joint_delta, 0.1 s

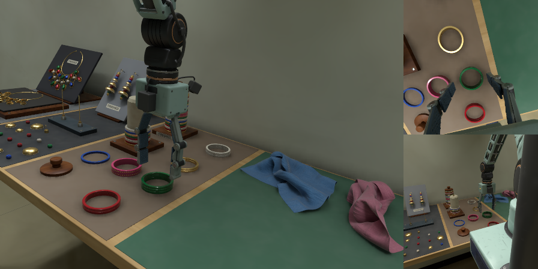R joints 27 39 18 111 -22 33 7, 477 -102 56, 0 -1 -100, -3 -100 1, 90. Torso joints 375. Base. Camera 14 -524 355, 78 53 -34, 59 -80 9

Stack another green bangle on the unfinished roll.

R499500497501498498501500 B500500500
